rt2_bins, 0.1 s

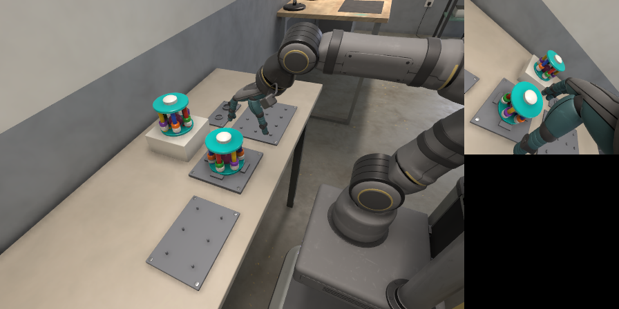R 362 21 194, 0 0 -100, 97 -24 0, 81, tips 13 -10 103, 18 89 104, 3 89 105. Base. Camera 163 454 545, 36 -63 -68, -90 -44 -7

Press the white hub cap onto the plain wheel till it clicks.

1 128 128 128 128 128 128 1 128 128 128 128 128 128 128 128 128 128 128 128
